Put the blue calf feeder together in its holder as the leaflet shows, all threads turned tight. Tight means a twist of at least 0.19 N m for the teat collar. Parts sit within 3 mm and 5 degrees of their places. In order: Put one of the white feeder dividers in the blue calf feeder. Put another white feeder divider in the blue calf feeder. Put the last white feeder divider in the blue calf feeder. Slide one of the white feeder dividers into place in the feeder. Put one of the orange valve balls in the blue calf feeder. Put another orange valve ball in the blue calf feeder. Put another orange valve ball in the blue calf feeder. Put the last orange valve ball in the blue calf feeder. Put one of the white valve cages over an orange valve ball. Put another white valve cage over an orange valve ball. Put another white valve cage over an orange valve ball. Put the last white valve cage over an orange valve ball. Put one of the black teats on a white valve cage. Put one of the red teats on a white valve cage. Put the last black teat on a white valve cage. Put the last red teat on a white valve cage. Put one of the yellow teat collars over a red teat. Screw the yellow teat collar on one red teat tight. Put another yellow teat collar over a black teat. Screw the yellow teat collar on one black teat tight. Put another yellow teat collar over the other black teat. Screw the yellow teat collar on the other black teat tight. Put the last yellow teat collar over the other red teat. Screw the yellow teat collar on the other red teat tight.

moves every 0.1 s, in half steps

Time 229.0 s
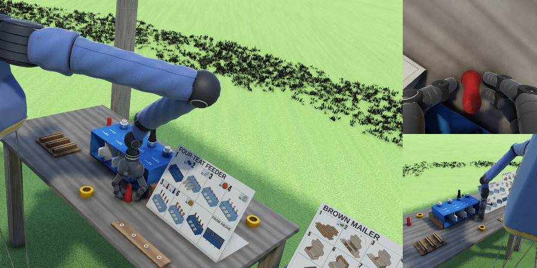C525 R459763636500600500402500522042t500467676i515531678m485532678e513609570

Rt500504500i500494500m500495500
Rt500504500i500494500m500495500
Rt500504500i500494500
Rt500504500i500494500m500495500
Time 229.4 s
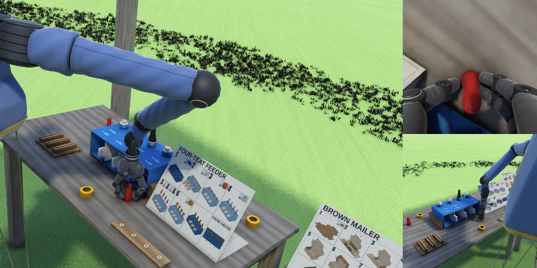C525 R459763636500600500402500522031t500472676i515525678m485526678e513609570

Rt500504500i500494499m500495500
Rt500504500i500494499
Rt500499500i500499500m500495500
Rt500499500m500495500
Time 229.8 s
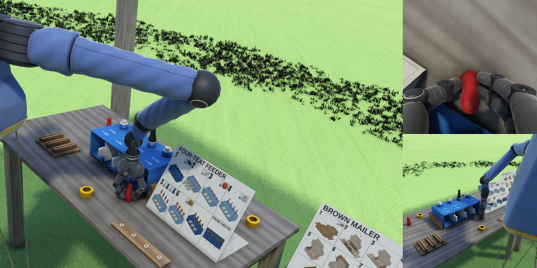C525 R459763636500600500402500522025t500474677i515522678m485521678e513609570

hold
Rm500495500
Rt500502499i500498499m500499499
Rt500505499i500496499m500498499
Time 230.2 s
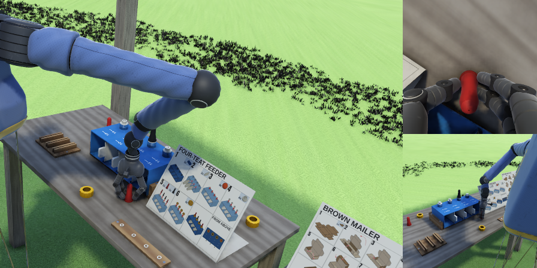C525 R459763636500600500402500522024t500473677i515521678m485518678e513609570

hold
hold
Ri500496499m500497499
hold
hold
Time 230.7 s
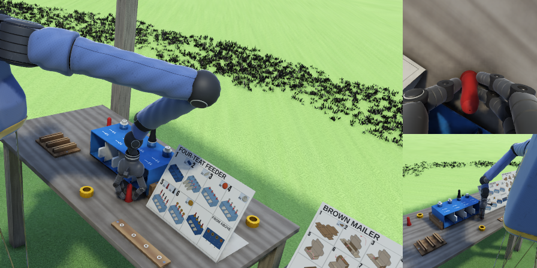C525 R459763636500600500402500522022t500474677i515520678m485518678e513609570

R498482498
R498462498
R498432498e499472472
R498410500
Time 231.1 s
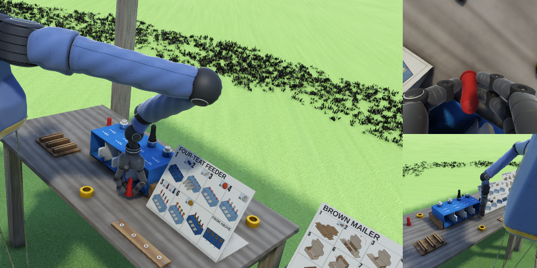C525 R459755636500600500402500522022t500474677i515520678m485518678e514605566

R501398504
R503394508t500505499i500496499
R511392514m500496499
R516396524t500506498i500495498
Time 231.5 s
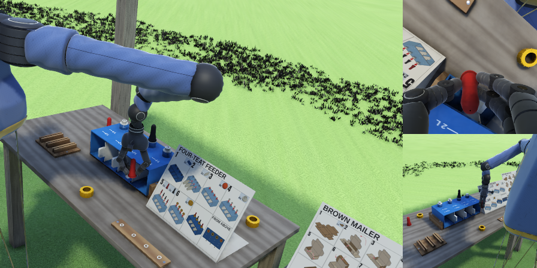C525 R461733638500600501402500522021t500475677i515520678m485517678e513599556

R525406536
R535412549i500494498
R543424560e504478522
R548438569e505478532
